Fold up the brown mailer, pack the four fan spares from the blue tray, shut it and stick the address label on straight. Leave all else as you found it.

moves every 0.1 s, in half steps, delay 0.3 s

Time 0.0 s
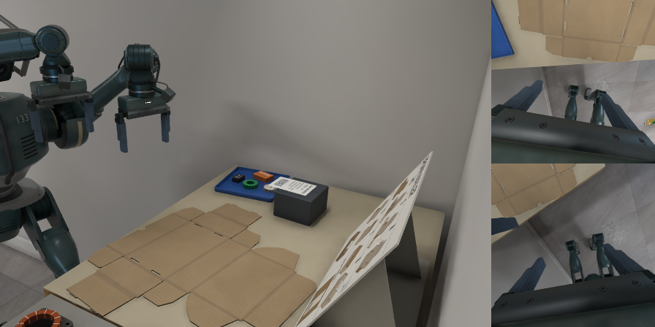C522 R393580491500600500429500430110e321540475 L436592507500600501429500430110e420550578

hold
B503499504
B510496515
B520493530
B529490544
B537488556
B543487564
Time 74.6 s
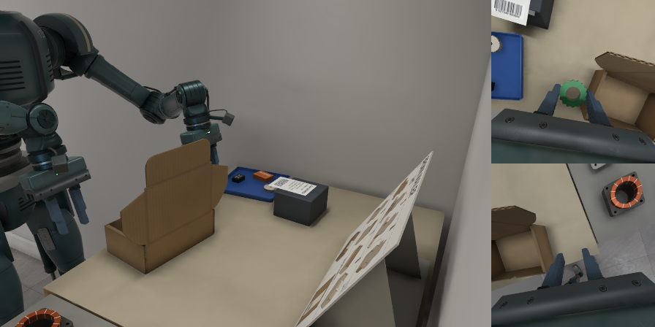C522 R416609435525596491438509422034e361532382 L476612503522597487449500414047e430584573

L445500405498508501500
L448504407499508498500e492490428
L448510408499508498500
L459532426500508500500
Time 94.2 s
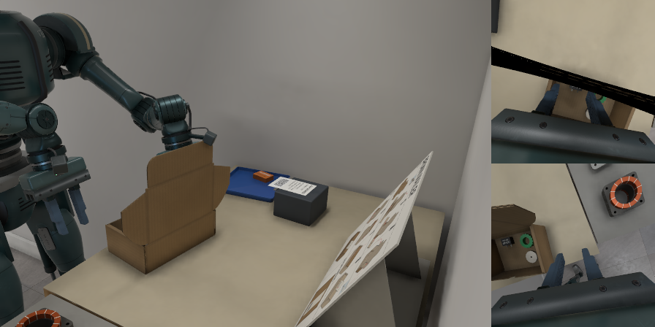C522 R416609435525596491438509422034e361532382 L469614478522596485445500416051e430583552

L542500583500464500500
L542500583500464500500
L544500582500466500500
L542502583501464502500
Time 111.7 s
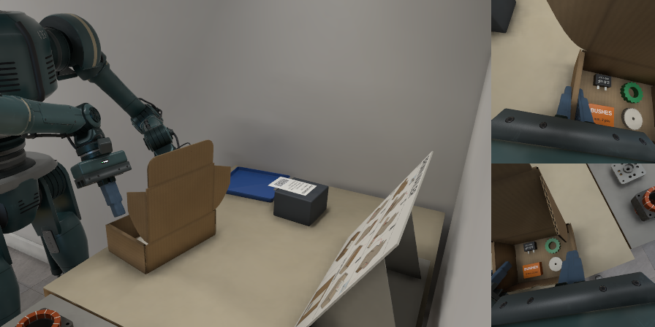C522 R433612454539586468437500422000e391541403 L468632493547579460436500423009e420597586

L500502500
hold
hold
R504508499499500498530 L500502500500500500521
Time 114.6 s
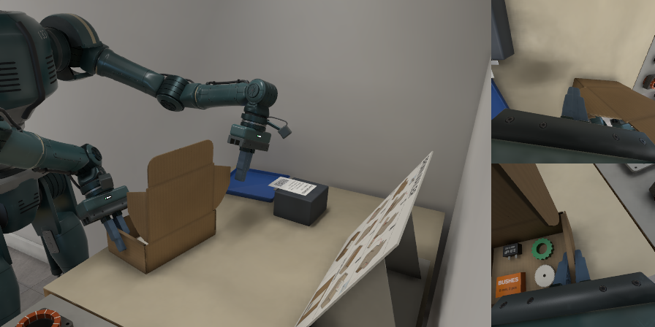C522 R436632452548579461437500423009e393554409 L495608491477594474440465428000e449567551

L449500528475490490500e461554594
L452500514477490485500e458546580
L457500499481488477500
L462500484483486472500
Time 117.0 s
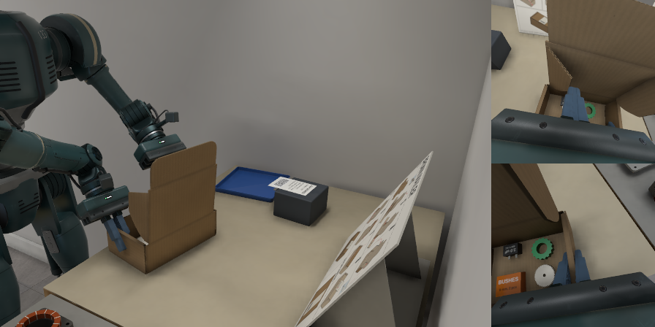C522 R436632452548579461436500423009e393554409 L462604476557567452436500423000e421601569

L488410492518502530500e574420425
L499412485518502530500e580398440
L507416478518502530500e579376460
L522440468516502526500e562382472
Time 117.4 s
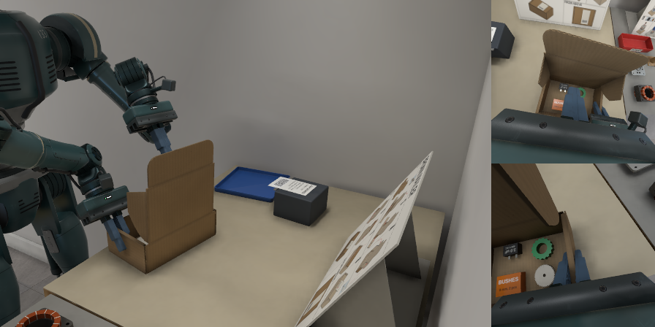C522 R436632452548579461437500423009e393554409 L456586477542582461436496424000e431593556

L540470459514502520500e539404474
L553490452513502518500e525418469
L554496450513502517500e514424465
L538498464508500510500e506446472
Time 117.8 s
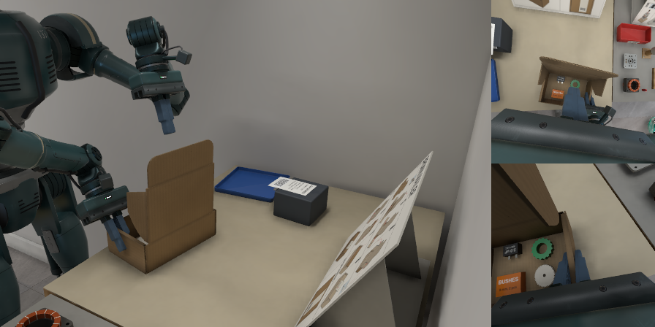C522 R436632452548579461437500423009e393554409 L459571471524593472436494424000e447569546

L516500485
L504502499
hold
hold
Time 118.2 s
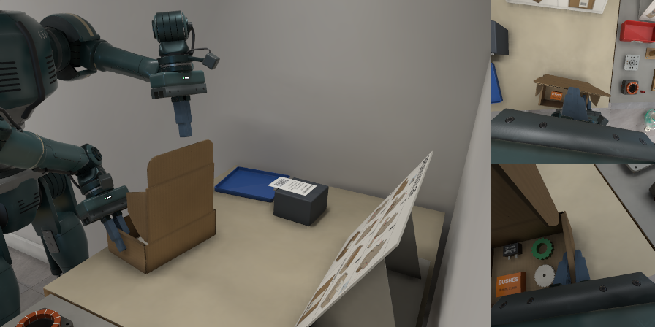C522 R436632452548579461437500423009e393554409 L468570462514597480436493423000e450553539

hold
L501516502e504498509
L501530504e505500519
L498530505e503506520
L490524508e502510516
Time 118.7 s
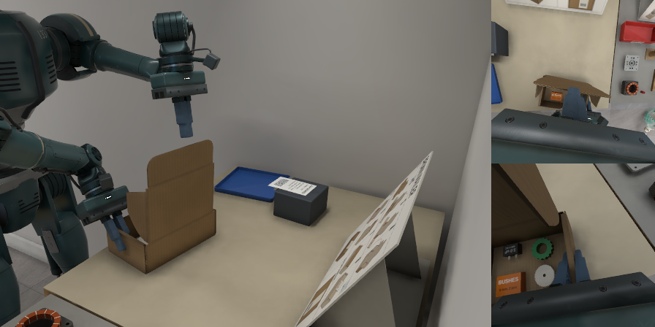C522 R436632452548579461437500423009e393554409 L468571462514597479436493423000e450553539

L480516516e504506522
L472518523500500500500e506502534
L469526527497500499500e505510541
L471534526496500495500
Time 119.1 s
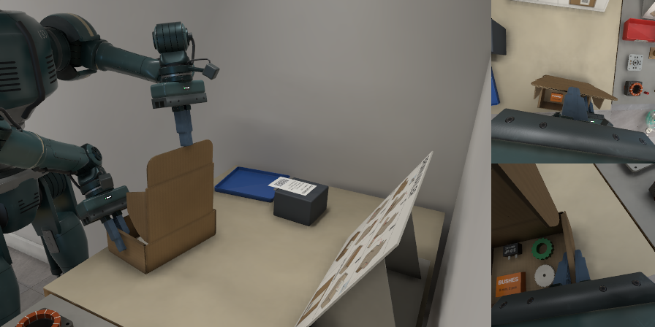C522 R436632452548579461437500423009e393554409 L468576464515597479436493423000e451553543

L472544523495500493500
L476552522496500495500
L478556521496500495500
L479542519496498495500
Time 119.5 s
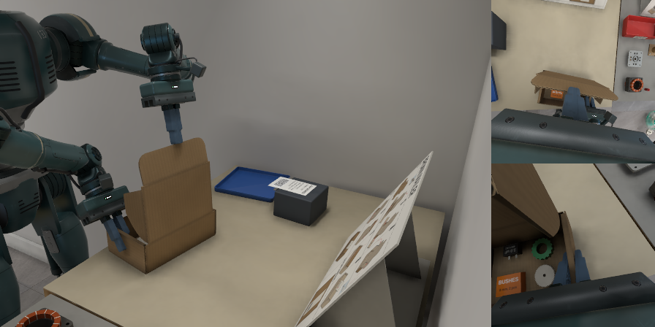C522 R436632452548579461437500423009e393554409 L461577469518595476436493424000e452554551

L486524514497498497500
hold
hold
hold
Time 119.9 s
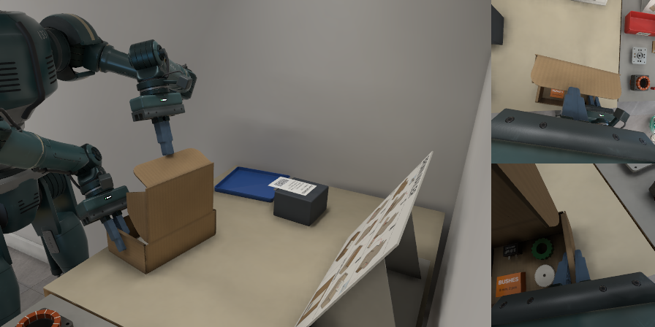C522 R436632452548579461436500423009e393554409 L456585474523593472436493424000e451561558

R502500499500500500521
hold
hold
hold
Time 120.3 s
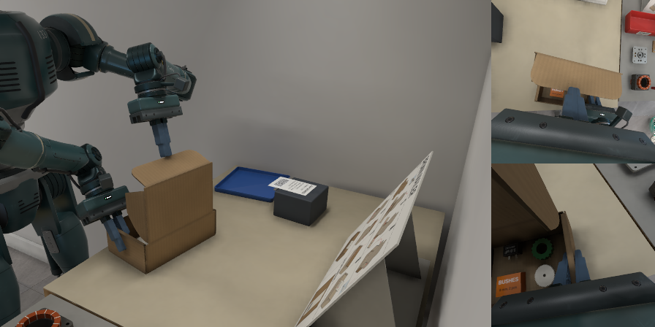C522 R435632452548579461436500423009e393554409 L455586474524593471436492424000e451562559

hold
hold
R499480503503500503500
R493444505507500508500
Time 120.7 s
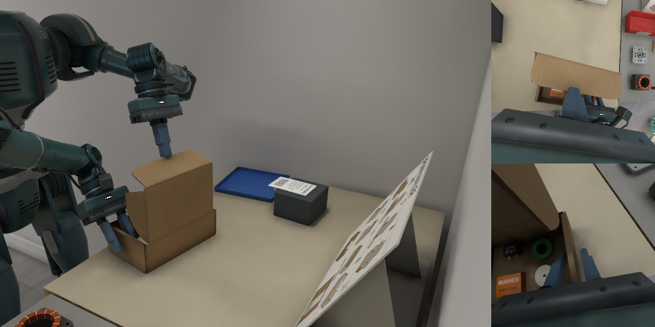C522 R436632452548579461436500423030e393554409 L455586474523593471436492424000e451562559

R487424501513500512500
R479428491520498514500
R473446478526498512500 L495512504
R466466466531496510500 L484524515499500498500
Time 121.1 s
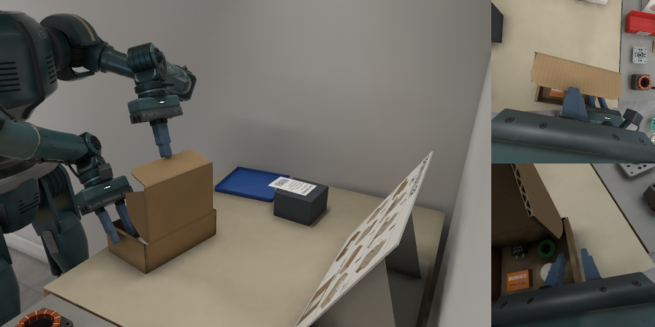C522 R435624453545582464437501423030e393550407 L455586474523593471436492424000e451562559

R464478462534496511500 L474534521
R465480460534496511500 L472536523499498496500
R476476460534496511500 L472536523499498496500
R492470456533496513500 L474536523496500495500
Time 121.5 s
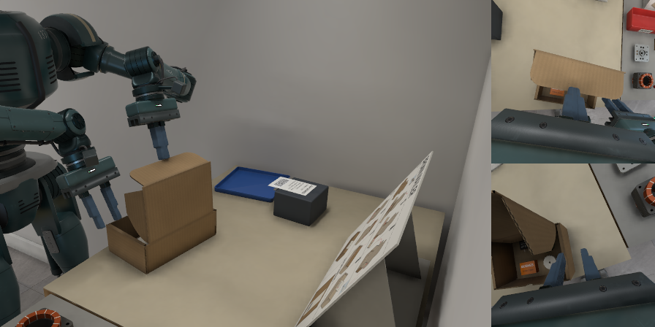C522 R428613447538591483438512422030e381541393 L453589476524592471436492424000e450563561

R518464452529496519500 L476536522493500492500
R546458453524492523500 L476538522491498488500
R571460467522490524500 L476538522491498488500
R585470487523492526500 L478538521492498490500
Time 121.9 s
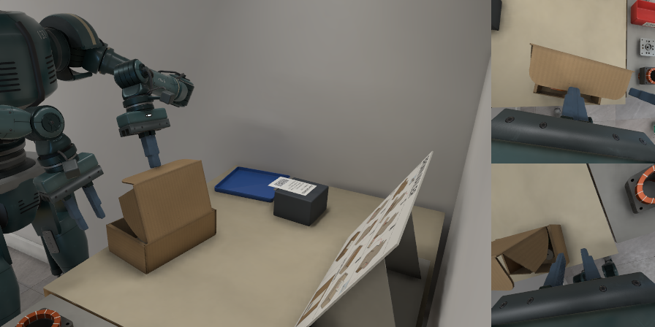C522 R424608437529595508439525425030e360537381 L447596481528591468436493423000e448568567

R570482504516494520500 L479540519492500490500
R534492506508496510500 L481542518492500490500
L485532512493498494500
L493516505497498497500
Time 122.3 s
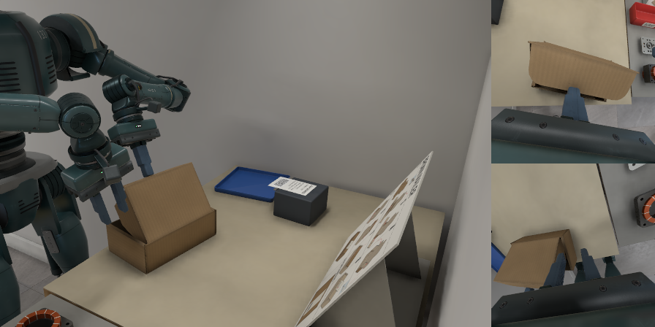C522 R439600432511596525438526426030e365535384 L441604486536586463436493423000e444574575

hold
hold
hold
R525508527496500506500
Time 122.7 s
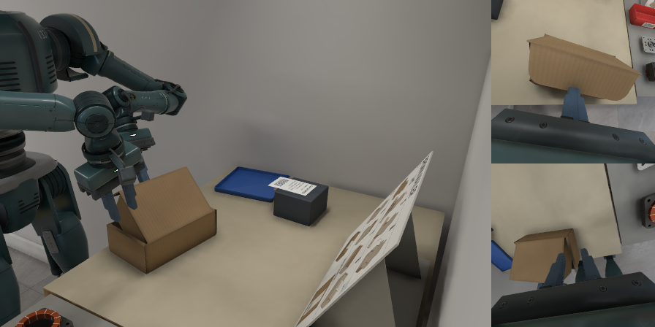C522 R442599432508596527439526426030e370536386 L439609488540582460437493423000e440578580

R551516556492498514500
R563520570492498518500
R562522567494498517500
R554526563493498515500
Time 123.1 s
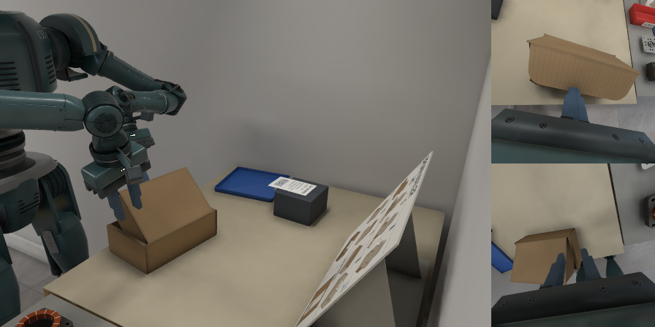C522 R447601438503597524438521424030e379536392 L438609488540583460437493423000e440578580

R549534561492500514500
R542546559490500512500
R531552554489500511500 L500502500
R515550546492500507500
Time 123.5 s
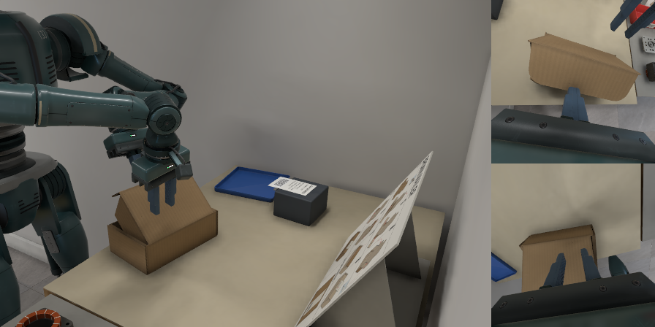C522 R458606451492598520437510423030e394538406 L439609488540583460437493423000e440578580

R503542535495500504500
R499526520 L506508493503502497500
R498512507 L512514487503502492500
R497508503 L517518483e503500486
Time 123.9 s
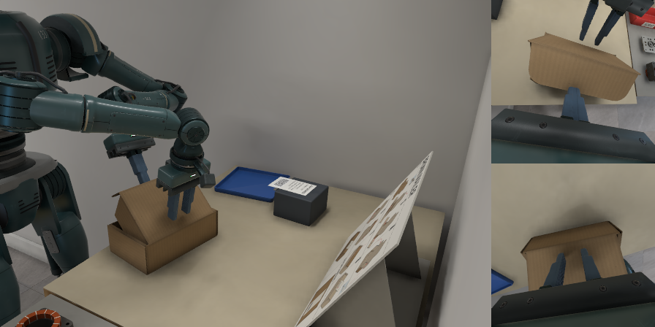C522 R463616462484598514436501423030e404545425 L439609488540583460437493423000e440578580

L518520485
R495510504 L520518484500500500500
R496510506 L518516485
L513508489
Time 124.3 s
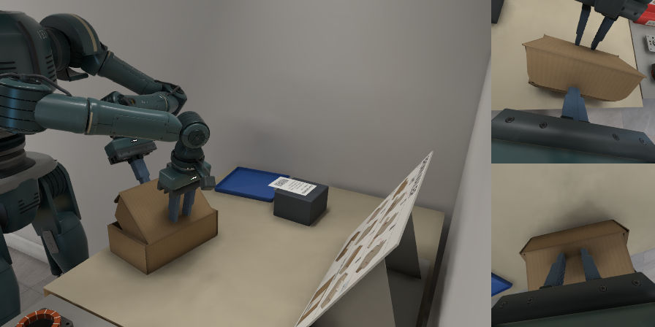C522 R463618463484598513436500423030e405546427 L441612486542582461436496423000e441578578

L507502495
R497508503
hold
hold
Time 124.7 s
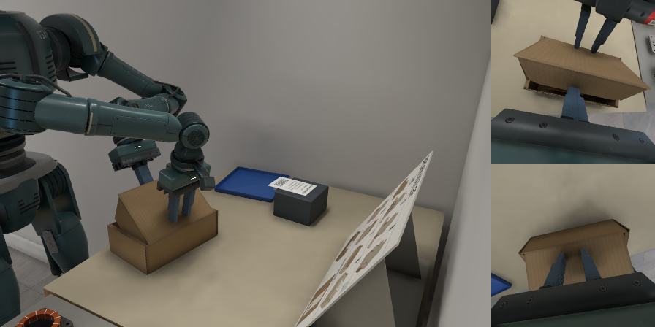C522 R463618463484598513436500423030e405547427 L443615483542582461436497423000e441578576

R497506503497500497500 L502512499
R497508503493500492500 L501522502
R497510503491498488500 L503524501
R495514504491498488500e498486490 L503518501
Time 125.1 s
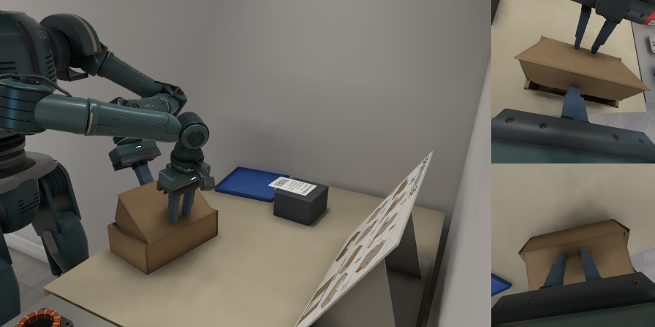C522 R463618463485598513436500423030e405547427 L443615484542582461436497423000e441578576

R493516505492500490500 L499512503
R495516504492500490500 L496508506
R495518504492500490500 L491504510
R495518504492500490500 L487500511
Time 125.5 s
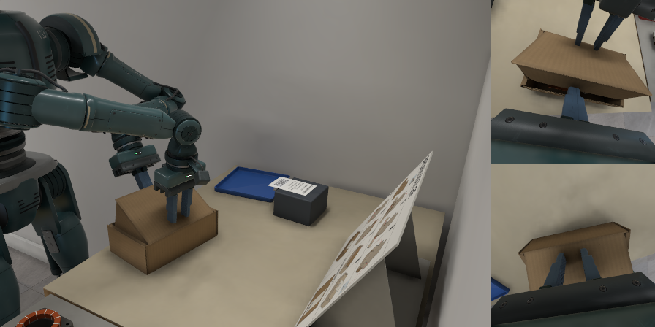C522 R462619464493600506437500423030e404544425 L443619484542582461436497423000e439580577

L492500507
L497500503500502500500
hold
L500500500
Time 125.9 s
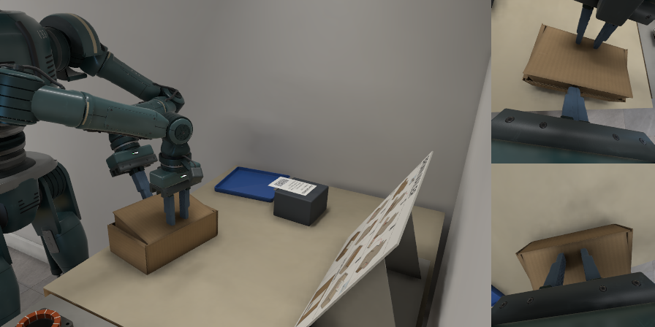C522 R462621465501600500436500423030e404542424 L440620486542582461436497423000e438581579

L497498503499500498500
R498510501496500495500 L482482515500498494500
R498514501493500492500 L468468527498498488500
R500514500495500493500 L476476522
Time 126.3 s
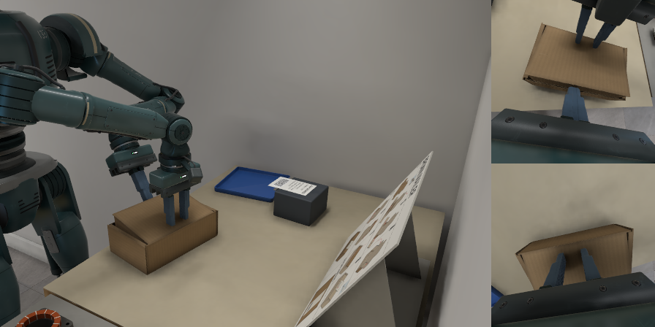C522 R462621465500600500436500423030e404542424 L440620487542582461435497424000e438581580

R500512500
R500514500499498498500
R499514498
R499514498
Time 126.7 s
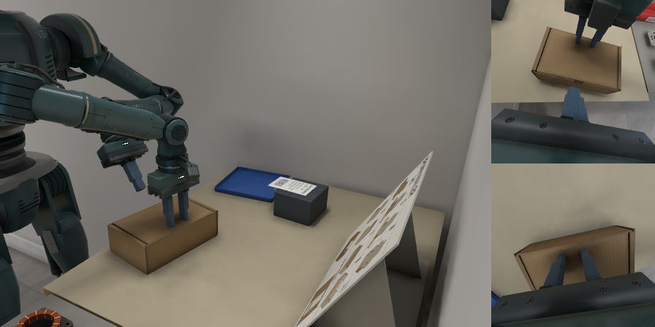C522 R462622465505600496436500423030e404541424 L435615491547579460436499423000e437581582

R499514498500500500500
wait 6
R497480493504500499470 L530498512506510487540
R493446481508500499500 L560496524510520477540e512458543
R488424464518500496500 L569494530511522472540e509450552
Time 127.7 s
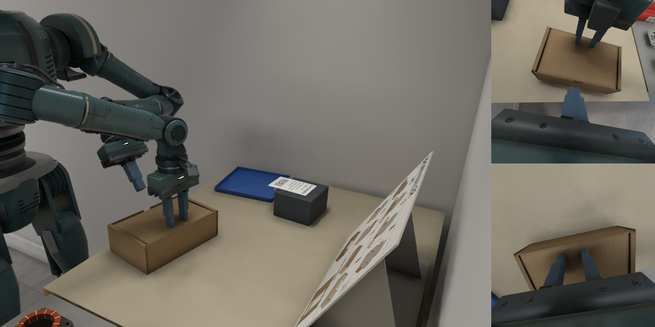C522 R462623465506600496436500423030e404541424 L435615491547579460436499423000e437581582

R481422449528500494500 L565492531511522472537
R478422442531500492500 L567492530511522472500
R479428446529498493500 L567494530511522472500
R488454468518498496500 L567492530511522472500
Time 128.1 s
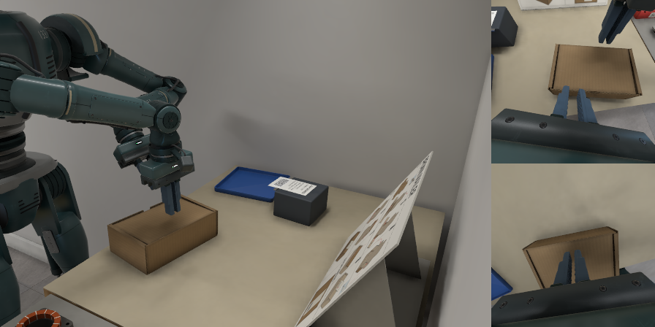C522 R459609458508599508437512423000e396535410 L449614497555572458426519435026e439572592

R496486491 L564494529511520472500
R502500499 L566494528511520472500
L567492530511522472500
L564492529511522472500
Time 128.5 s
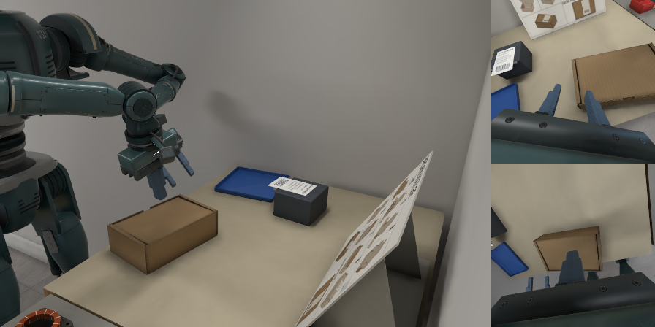C522 R456599450512597522438525425000e387533399 L462612502561565455423537449045e437566600

L564492529512522474500
L564492529512522474500
L564494529511522472500
L564494527511522472500
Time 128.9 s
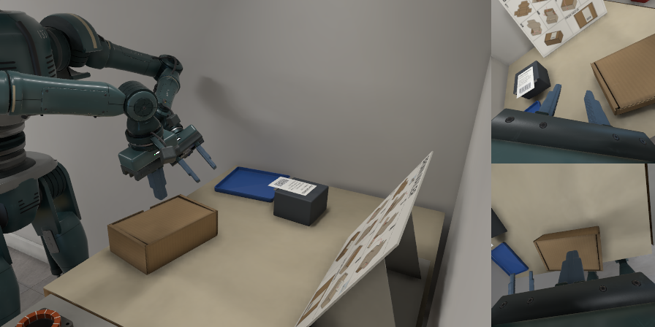C522 R456599450512597522438524425000e387533399 L476611508566556449425556465045e434560607

L564492529511522472500
L562490528511522472500
L562492528511520472500
L564492527509520473500
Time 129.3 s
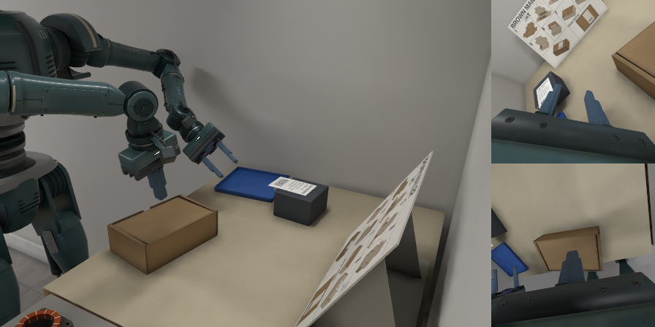C522 R456599450512597522438524425000e387533399 L490609515567547442434573483045e431556612

L564492527509522473500
L559494527512522474500
L557494527512520474500
L560494529511520472500
